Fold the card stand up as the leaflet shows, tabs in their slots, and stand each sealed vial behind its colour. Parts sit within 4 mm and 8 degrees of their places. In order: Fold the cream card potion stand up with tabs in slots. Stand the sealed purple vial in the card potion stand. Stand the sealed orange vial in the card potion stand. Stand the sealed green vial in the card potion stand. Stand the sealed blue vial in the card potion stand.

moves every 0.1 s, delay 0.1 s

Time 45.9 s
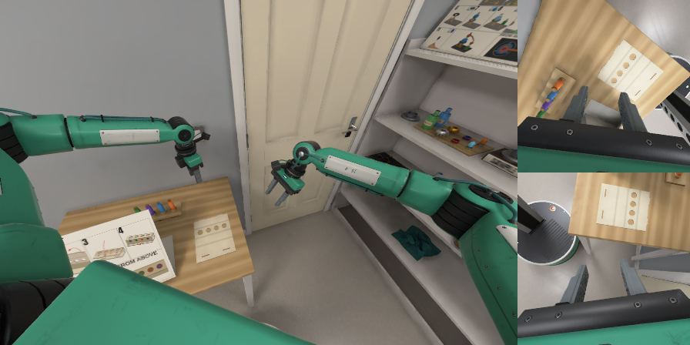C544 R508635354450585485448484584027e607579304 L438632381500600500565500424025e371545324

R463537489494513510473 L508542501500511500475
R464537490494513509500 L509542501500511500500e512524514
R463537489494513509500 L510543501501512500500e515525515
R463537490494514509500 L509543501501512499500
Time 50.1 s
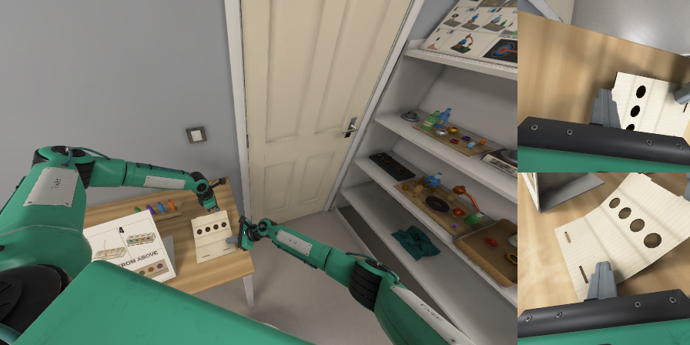C544 R464694345417556502502499600000e574629286 L452682379519598502537495407000e383569334

L510486476492503511500
L510488473493503510526
L509489476495504506500
L507489479497504502540
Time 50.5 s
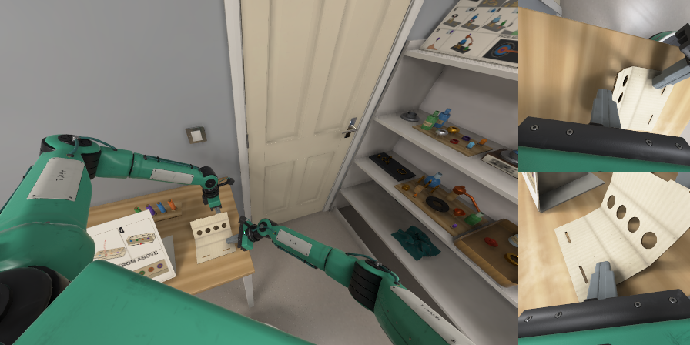C544 R464694345417556502502499600000e574629286 L455676371504600492533491406012e387566338

L507490480498502500527
L507491479499500499532
L507495478499500499500
L507498478499500500520e501498501
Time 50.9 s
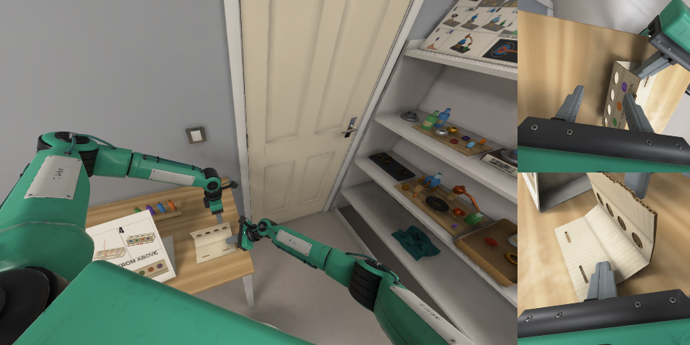C544 R464694345417556502502499600000e574629286 L457672363504599490531489406071e385565337

L507504479
L508508480499500500506
L508512479
L507515480
